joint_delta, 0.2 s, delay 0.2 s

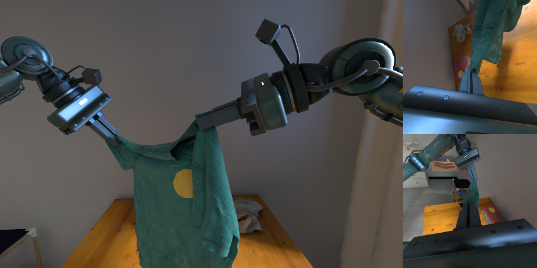R joints 118 50 -73 111 -66 48 -15, 416 -34 1237, 41 85 -35, 88 -26 40, 4. L joints 113 42 -70 76 -71 90 -76, 538 175 1182, 37 -51 -78, -74 34 -57, 3. Torso joints 280. Base. Head -4 10. Camera 122 -7 1265, 98 -7 -17, -7 -100 0

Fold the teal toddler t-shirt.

R504448489513472460573500 L499517491531424472379501 B500500500
